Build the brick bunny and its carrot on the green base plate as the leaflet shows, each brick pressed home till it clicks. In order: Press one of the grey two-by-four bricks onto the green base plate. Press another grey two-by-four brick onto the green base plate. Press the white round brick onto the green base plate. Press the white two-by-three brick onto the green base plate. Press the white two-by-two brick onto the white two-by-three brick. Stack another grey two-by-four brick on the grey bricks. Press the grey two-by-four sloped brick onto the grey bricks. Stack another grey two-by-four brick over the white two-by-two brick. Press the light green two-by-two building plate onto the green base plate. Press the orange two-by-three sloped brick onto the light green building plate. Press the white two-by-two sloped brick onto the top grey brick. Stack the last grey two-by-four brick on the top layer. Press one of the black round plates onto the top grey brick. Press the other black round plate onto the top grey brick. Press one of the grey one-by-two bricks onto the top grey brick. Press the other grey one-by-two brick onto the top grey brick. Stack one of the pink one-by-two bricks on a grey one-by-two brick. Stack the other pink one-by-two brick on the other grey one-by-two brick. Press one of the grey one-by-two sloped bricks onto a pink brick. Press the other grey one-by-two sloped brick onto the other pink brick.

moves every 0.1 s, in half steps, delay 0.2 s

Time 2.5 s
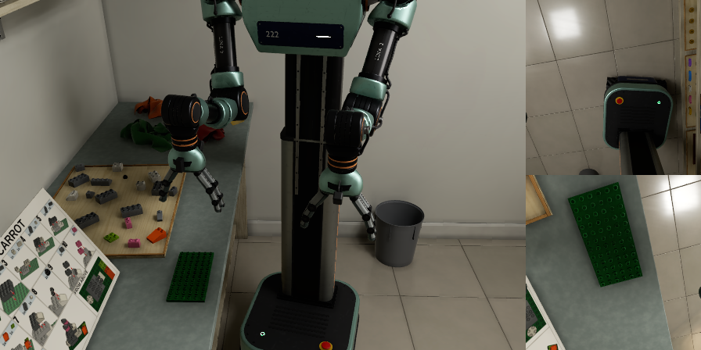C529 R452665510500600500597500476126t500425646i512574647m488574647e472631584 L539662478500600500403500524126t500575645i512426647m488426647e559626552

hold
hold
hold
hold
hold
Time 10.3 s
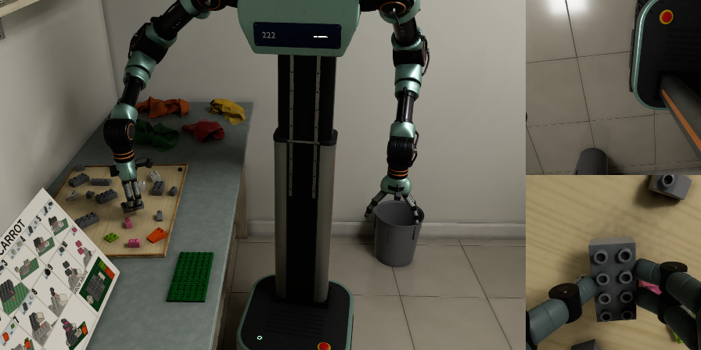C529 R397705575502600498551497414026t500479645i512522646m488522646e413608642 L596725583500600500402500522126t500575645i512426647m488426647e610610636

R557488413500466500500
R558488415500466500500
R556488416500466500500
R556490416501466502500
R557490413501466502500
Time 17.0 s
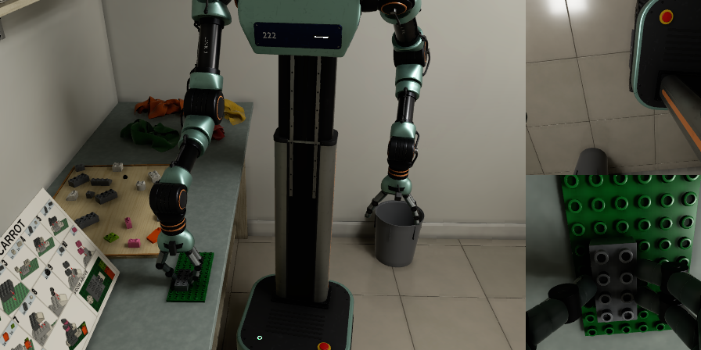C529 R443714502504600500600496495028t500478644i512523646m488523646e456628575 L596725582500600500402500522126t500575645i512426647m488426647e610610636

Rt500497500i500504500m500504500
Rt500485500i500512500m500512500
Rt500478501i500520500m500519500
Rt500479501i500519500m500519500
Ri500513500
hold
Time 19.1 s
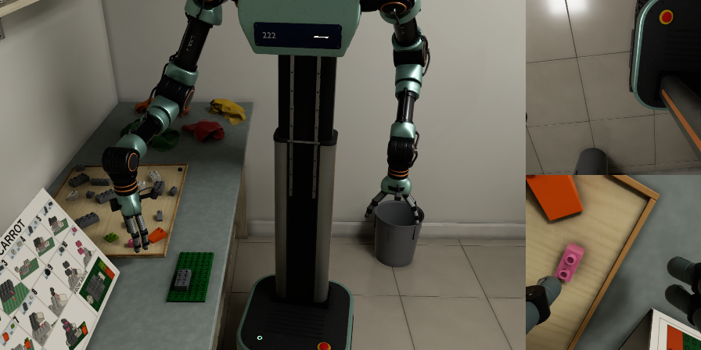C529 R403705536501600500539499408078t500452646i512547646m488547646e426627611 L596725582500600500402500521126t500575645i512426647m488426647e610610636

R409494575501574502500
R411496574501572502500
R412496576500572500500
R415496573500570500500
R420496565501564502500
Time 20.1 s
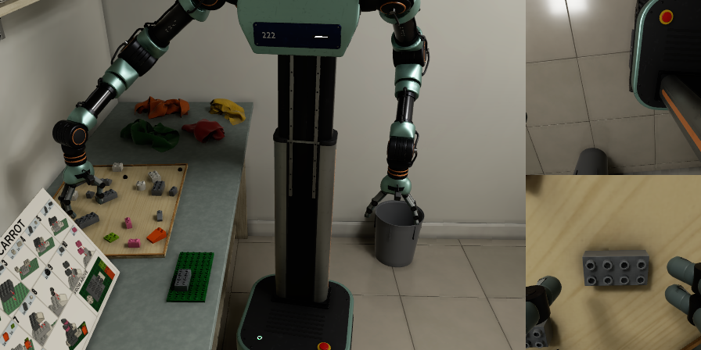C529 R361703572499600499429499429078t500452646i512547646m488547646e404606627 L596725582500600500402500522126t500575645i512426647m488426647e610610636

hold
hold
hold
R504498499
hold
hold
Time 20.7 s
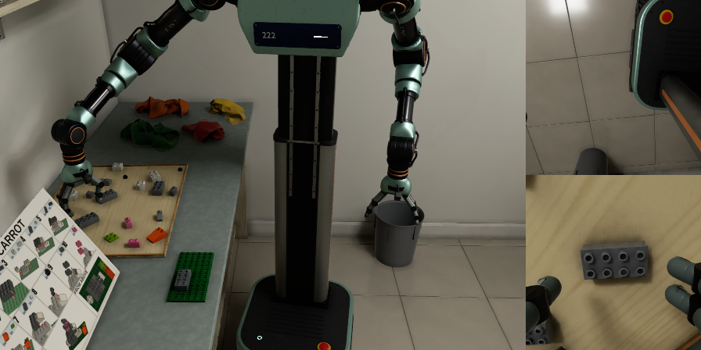C529 R361703572499600499429499430078t500452646i512547646m488547646e404606627 L596725582500600500402500522126t500575645i512426647m488426647e610610636

hold
R499520498
R497542497
R499546496
R502540499
R502522499
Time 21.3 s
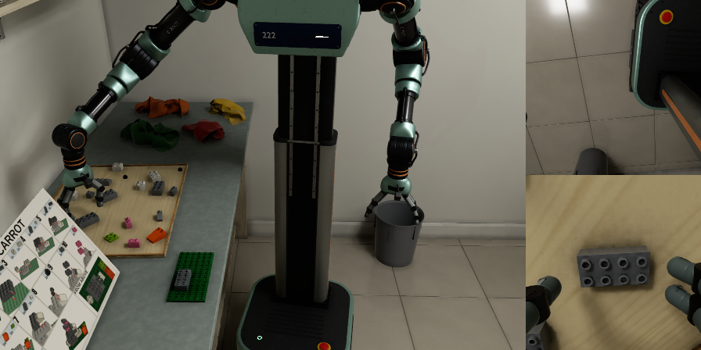C529 R361709571500600499429499430078t500452646i512547646m488547646e407611622 L596725582500600500402500521126t500575645i512426647m488426647e610610636

hold
hold
hold
hold
hold
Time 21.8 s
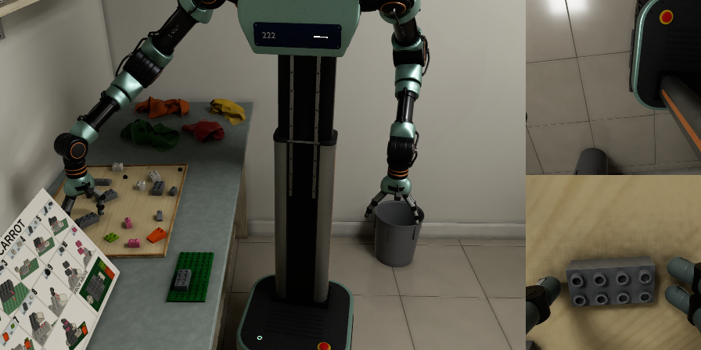C529 R361714571499600499429499430078t500452646i512547646m488547646e409613619 L596725582500600500402500522126t500575645i512426647m488426647e610610636

Rt500505500i500494500m500495500
hold
Rm500495500
Rt500504500i500495500m500495500
Rt500504500i500495500m500495500
Rt500504500i500495500m500495500
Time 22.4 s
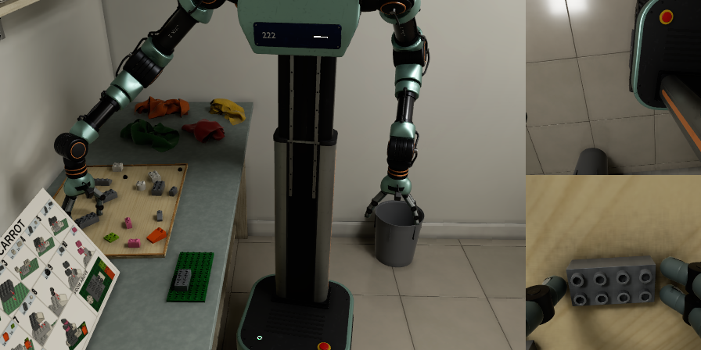C529 R361714571499600499429499430068t500457646i512541646m488542646e409613620 L596725582500600500402500522126t500575645i512426647m488426647e610610636

Rt500505500i500495500m500495500
Rt500501500i500495500m500495500
Rt500504500i500497500m500497500
Rt500515498i500489499m500490499
R503500501t500527494i500482497m500482497
Rt500529492i500479496m500479496
R502486499t500530492i500477495m500477495
R503462497500498500500t500529492
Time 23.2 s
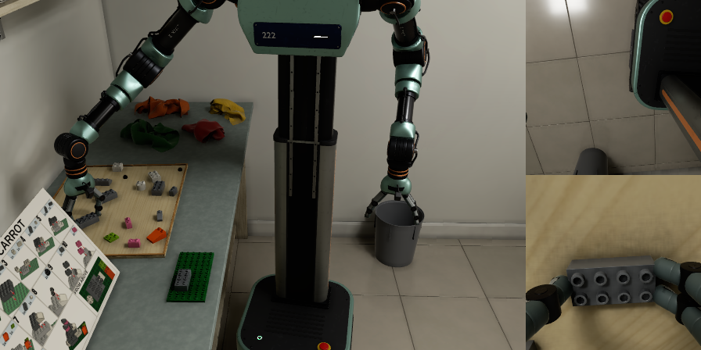C529 R361714571499600499429499430058t500462645i512537646m488537646e409613620 L596725582500600500402500522126t500575645i512426647m488426647e610610636

R520454483500492500500
R549466458500482500500
R568482439500474500500
R575490433500472500500
R576492432500472500500
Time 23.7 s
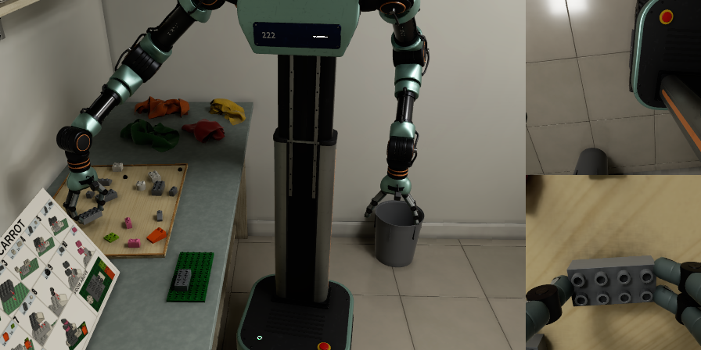C529 R370706563499600499439499421057t500462645i512537646m488537646e408612623 L596725583500600500402500521126t500575645i512426647m488426647e610610636

R575494433500472500500
R573494434500472500500
R576494432500472500500
R577494434500472500500
R575494435500472500500
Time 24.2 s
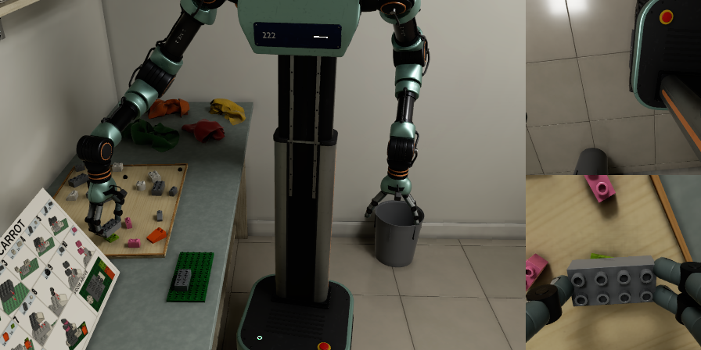C529 R390704544499600499462499408057t500462645i512537646m488537646e420623614 L596725582500600500402500522126t500575645i512426647m488426647e610610636

R575492433500470500500
R575492433500470500500
R575494435500472500500
R575496435500472500500
R573494435500472500500
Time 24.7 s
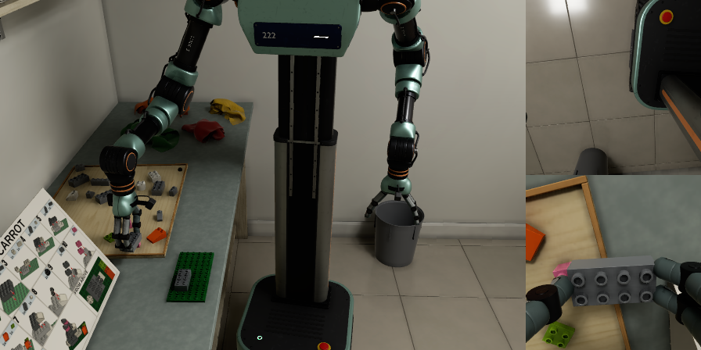C529 R410703525499600499489499401057t500462645i512537646m488537646e435630600 L596725582500600500402500522126t500575645i512426647m488426647e610610636

R573492435500472500500
R562494446500476500500
R547496459498482501500
R528496478498490501500
R512498492
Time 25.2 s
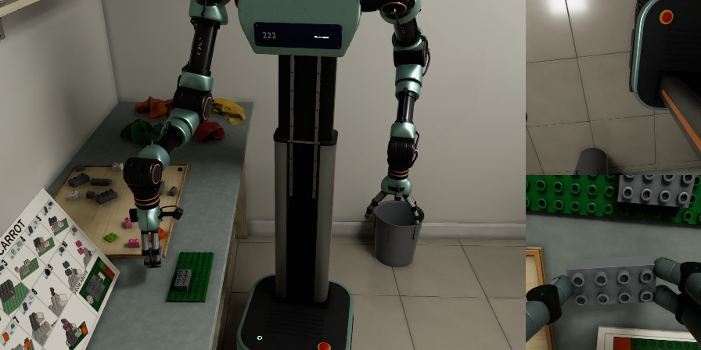C529 R427702508499600499512499401057t500462645i512537646m488537646e448631585 L596725582500600500402500522126t500575645i512426647m488426647e610610636

hold
hold
hold
hold
hold
R497498503
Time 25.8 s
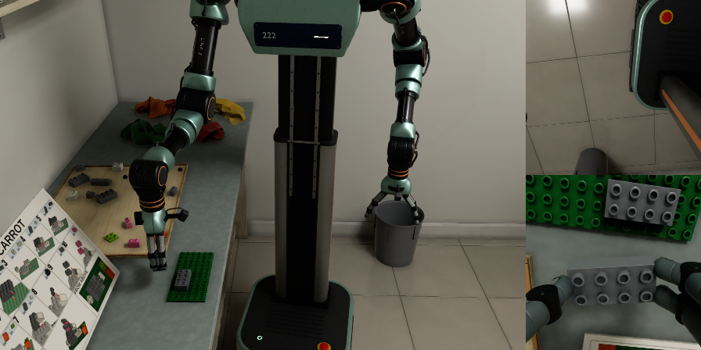C529 R429702507500600498514498401057t500462645i512537646m488537646e449631584 L596725582500600500402500521126t500575645i512426647m488426647e610610636

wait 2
R501498502
hold
B500501500
B502508496
B505520489
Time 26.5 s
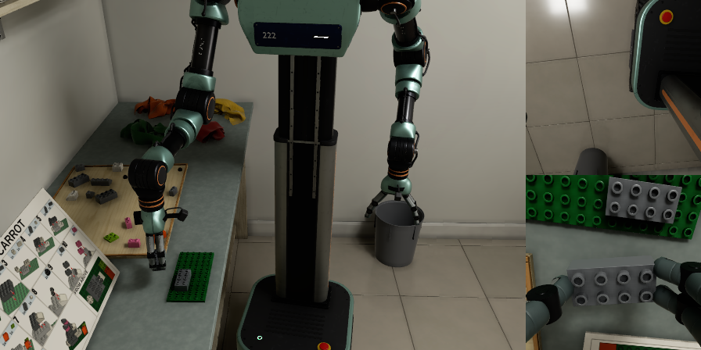C529 R428702507499600498514498401057t500462645i512537646m488537646e449631584 L596725582500600500402500522126t500575645i512426647m488426647e610610636

B509534481
B512545475
B515553471
B516557469
B515556469
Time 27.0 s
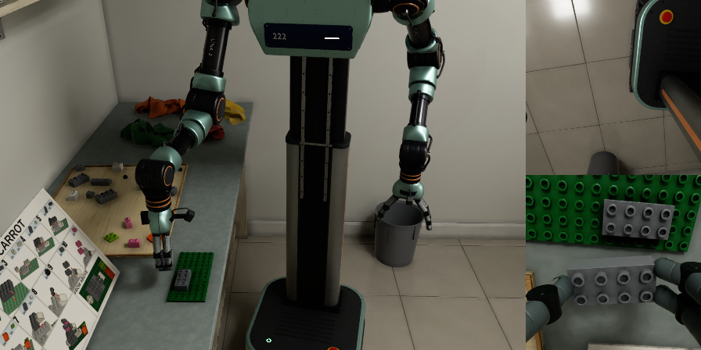C529 R437702506500600498508498400057t500462645i512537646m488537646e465631581 L609725570500600500404500528126t500575645i512426647m488426647e629610620

B514550472
B511541477
B508530483
B504516491
hold
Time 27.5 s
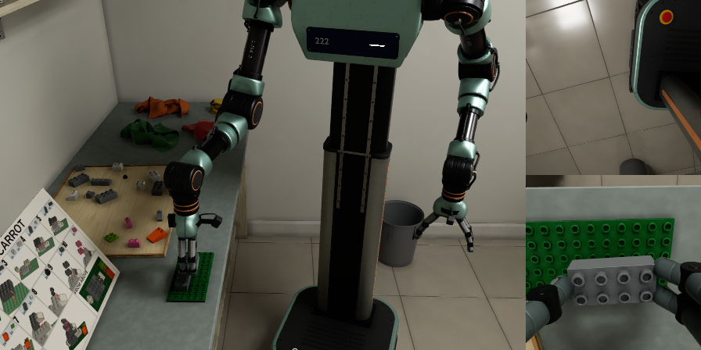C529 R451702502499600499497499400057t500462645i512537646m488537646e485631574 L629725547500600501407500537126t500575645i512426647m488426647e652610598

hold
hold
hold
hold
hold
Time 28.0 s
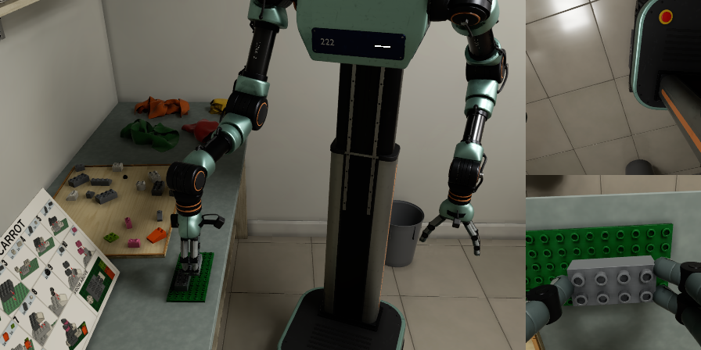C529 R451702502499600498496498400057t500462645i512537646m488537646e485631574 L630725547500600500408500538126t500575645i512426647m488426647e653610597

hold
hold
hold
R496510502
R496518502
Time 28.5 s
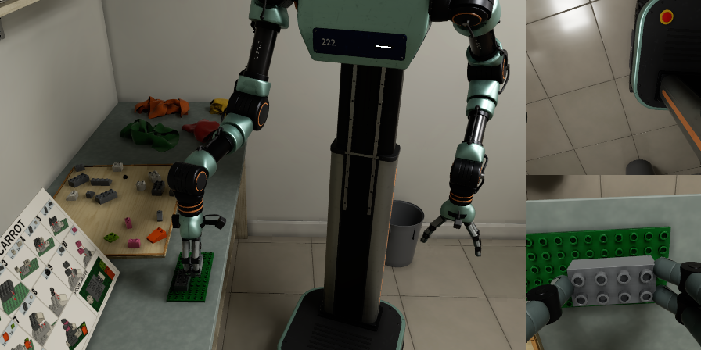C529 R452702502499600498496498400057t500462645i512537646m488537646e486631574 L630725546500600500408500538126t500575645i512426647m488426647e653610597

R496518500499500498500
R496516500
hold
hold
R502500504
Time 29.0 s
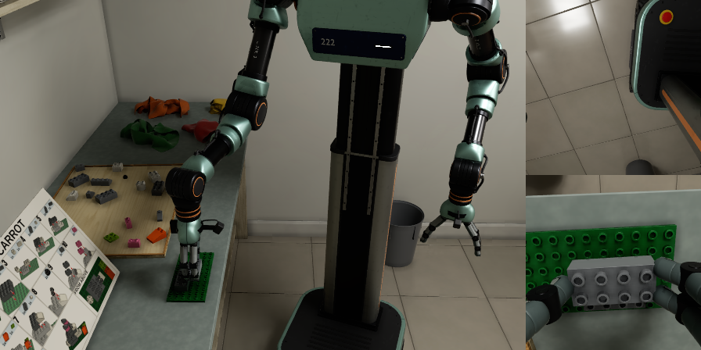C529 R451706502500600498496498400057t500462645i512537646m488537646e485630572 L630725546500600500408500538126t500575645i512426647m488426647e653610597

R502500504
hold
hold
R502516499
R504532498500502500500
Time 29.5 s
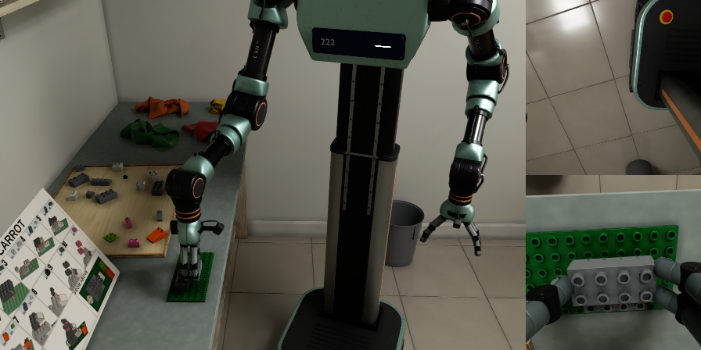C529 R451706502500600498496498400057t500462645i512537646m488537646e485630573 L630725546500600500408500538126t500575645i512426647m488426647e653610597

R504532498
R500522500
R498510501
R499502503
hold
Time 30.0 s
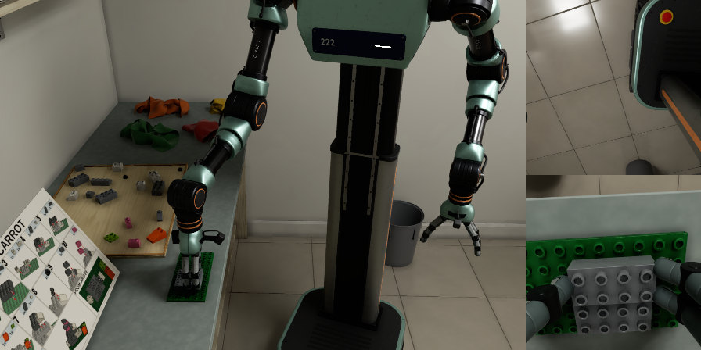C529 R451713501500600498495498400057t500462645i512537646m488537646e485629570 L630725546500600500408500538126t500575645i512426647m488426647e653610597

hold
R500498504
R498498505
hold
hold
hold
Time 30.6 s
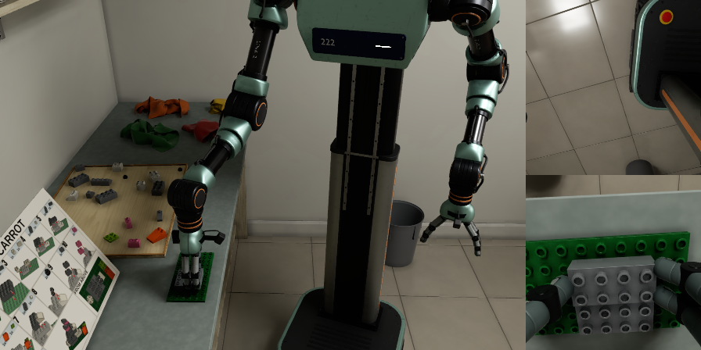C529 R451713502500600498495498400057t500462645i512537646m488537646e485629570 L630725546500600500408500538126t500575645i512426647m488426647e653610597

R501502502
R501512502
R502522504
R503530505
R503536505
R503532505
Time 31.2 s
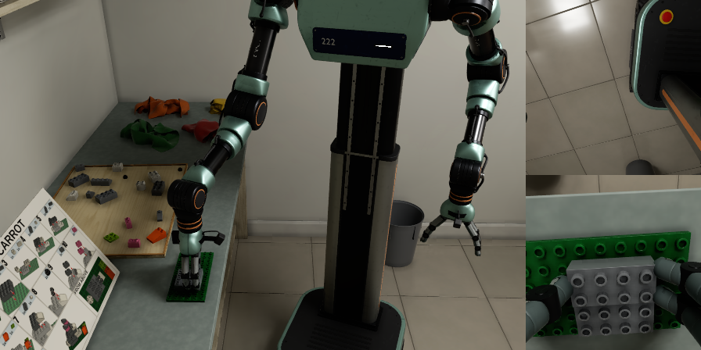C529 R451714502499600497496497400057t500462645i512536646m488537646e484628569 L631725546500600500408500538126t500575645i512426647m488426647e653610597

hold
R501520506
R501510506
R500506504
R500500504
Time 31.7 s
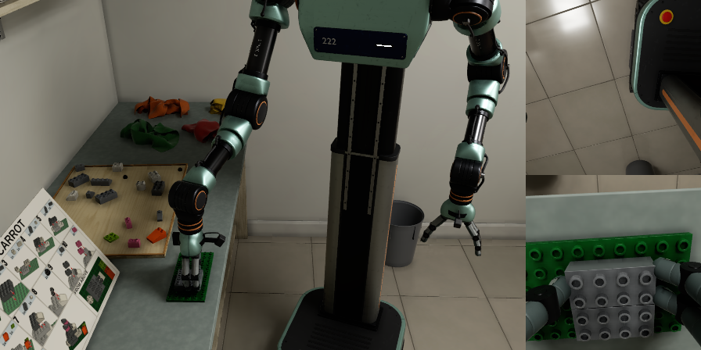C529 R451715502499600497496497400057t500461645i512536646m488536646e484629569 L631725546500600500408500538126t500575645i512426647m488426647e653610597

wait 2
R501500502t500522495i500483497m500483497
Rt500508499i500494499m500494499
Rt500499500i500501500m500501500
Rt500498500i500502500m500502500
Rt500497500i500503500m500503500
Rt500496500i500504500m500504500
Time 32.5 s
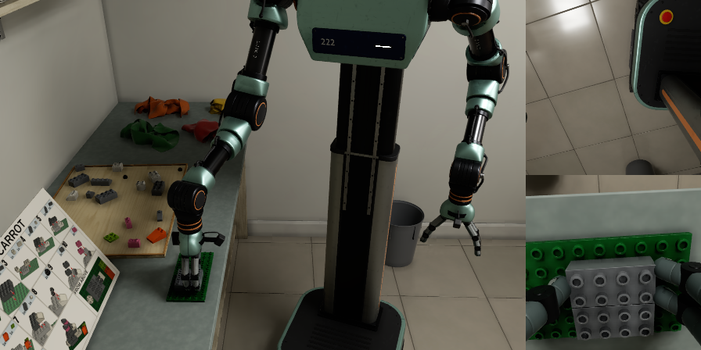C529 R451714502500600498496498400060t500460645i512537646m488537646e484629570 L630725546500600500408500538126t500575645i512426647m488426647e653610597

Rt500495500i500506500m500506500
Rt500497500
Rm500503500
hold
R501496502
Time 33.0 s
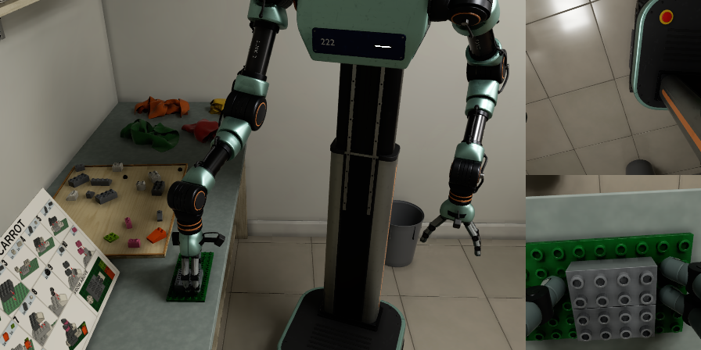C529 R451715502500600498495498400071t500455645i512543646m488543646e484629570 L630725546500600500408500538126t500575645i512426647m488426647e653610597

R501482502i500500501
R499470503
R498476501
hold
hold
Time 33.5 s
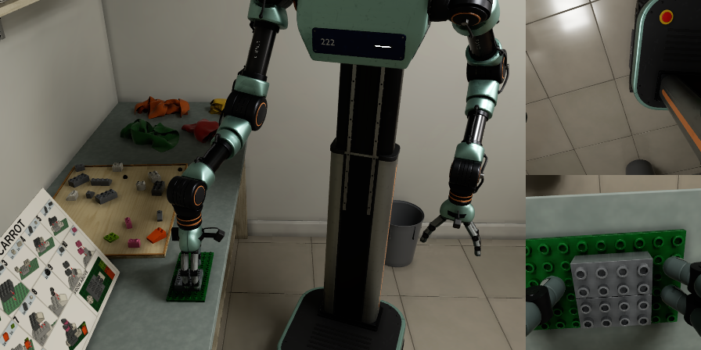C529 R451711502500600498495498400072t500455645i512544647m488544646e485629571 L630725546500600500408500538126t500575645i512426647m488426647e653610597

hold
hold
R500474504500502500500t500505501i500496500m500495501
R494452515500506500500t500512501i500488500m500488501
R475462550500522500500
R457484585502538499500t500503500i500497500m500497500
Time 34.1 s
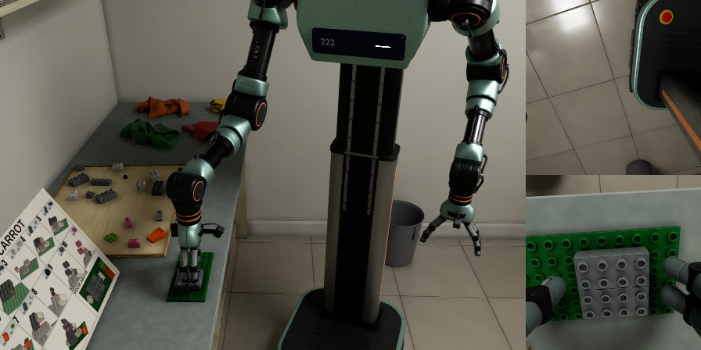C529 R450705503500600498493498400064t500459646i512540647m488540647e484630574 L630725546500600500408500538126t500575645i512426647m488426647e653610597

R448496601502544499500t500513497i500491498m500490498
R446498605500546500500t500504499i500497499m500497499
R445500608500548500500t500511498i500491499m500491499
R446498605500548500500t500496501i500501501m500502501
R446498602500548500500m500502501
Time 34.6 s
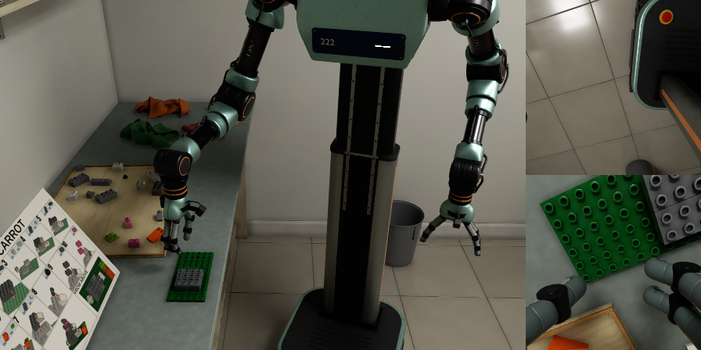C529 R437703529499600499454499411041t500472644i512530646m488529646e474630599 L630725546500600500408500538126t500575645i512426647m488426647e653610597

R445498605500548500500
R446500602500548500500
R446500602502548499500
R446498602500546500500
R446498602501546502500
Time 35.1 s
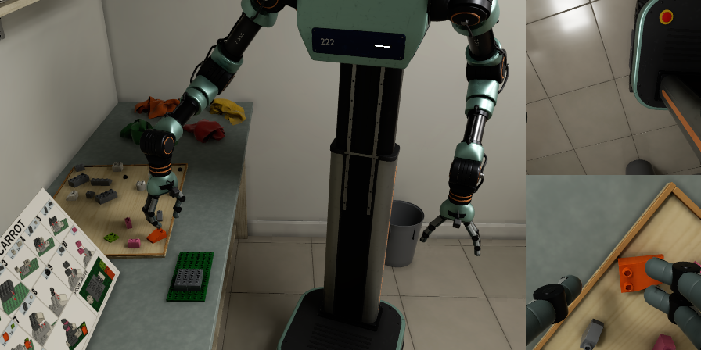C529 R424703556499600499422499438046t500468645i512531647m488531647e462619620 L630725546500600500408500538126t500575645i512426647m488426647e653610597

R446498607501548502500
R447498604500548500500
R448498601500546500500
R446498602500548500500
R448498601501546502500
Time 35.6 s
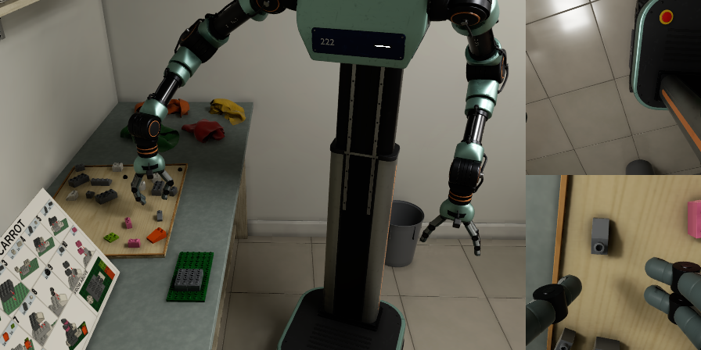C529 R408703588498600500402498483047t500468645i512531647m488531647e448596636 L630725546500600500408500538126t500575645i512426647m488426647e653610597

R446498602501546502500
R451498597499546503500
R456496590499542503500
R464496572500532500500
R476498547500522500500
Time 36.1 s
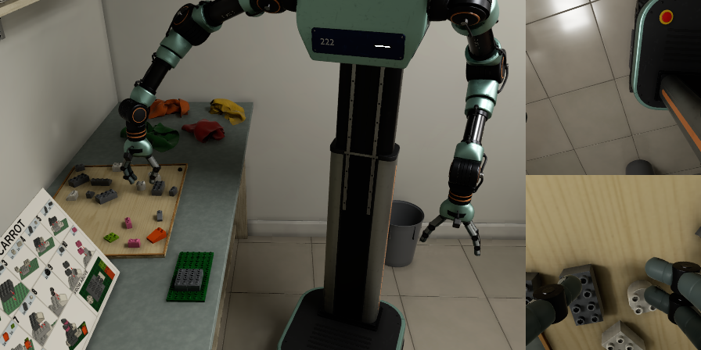C529 R394703615497600501404497526047t500468645i512531647m488531647e444586639 L630725546500600500408500538126t500575645i512426647m488426647e653610597

R491500521
R498498505501504502500
hold
hold
hold
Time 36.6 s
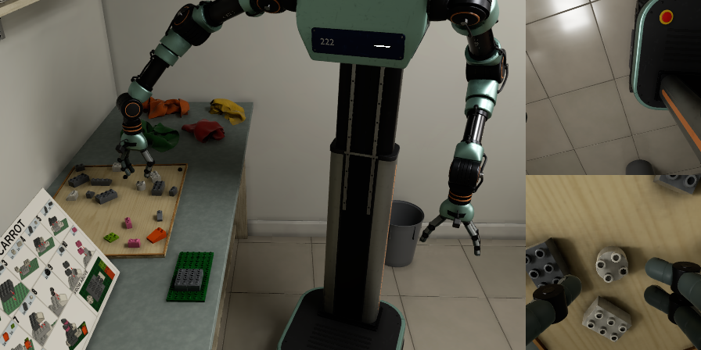C529 R391703622497600501407497537047t500468645i512531647m488531647e445587639 L630725546500600500408500538126t500575645i512426647m488426647e653610597

hold
hold
R503498496
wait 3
R502498499500514500500
R502498499500530500500
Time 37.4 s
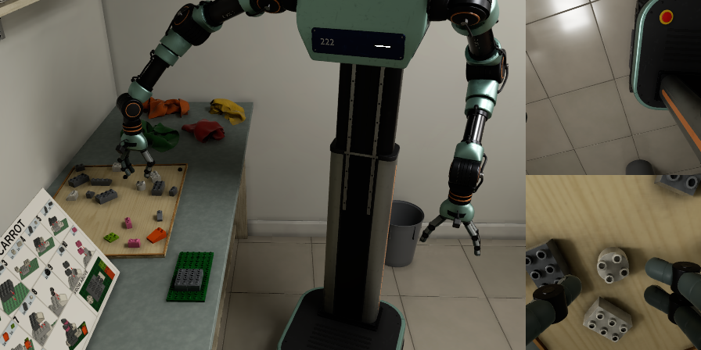C529 R391703621497600501407497536047t500468645i512531647m488531647e445587639 L630725546500600500408500538126t500575645i512426647m488426647e653610597

R503498501500544500500
R503496501500556500500
R503496501500564500500
R502498499500566500500
R502498499502564499500
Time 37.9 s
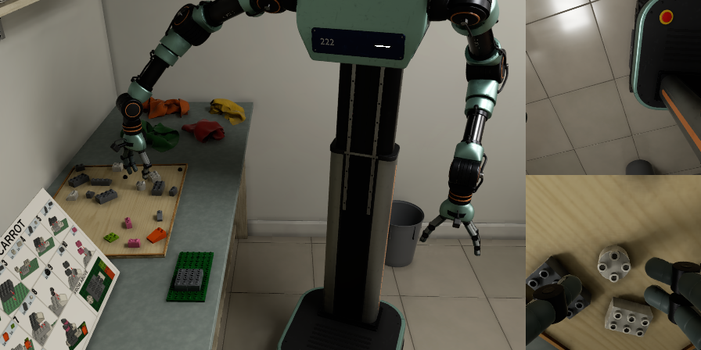C529 R391703622498600502432497573047t500468645i512531647m488531647e445587639 L630725546500600500408500538126t500575645i512426647m488426647e653610597

R503498501502558499500
R503498501500544500500
R502498499501530502500
R500498500501514502500
R502498499500504500500
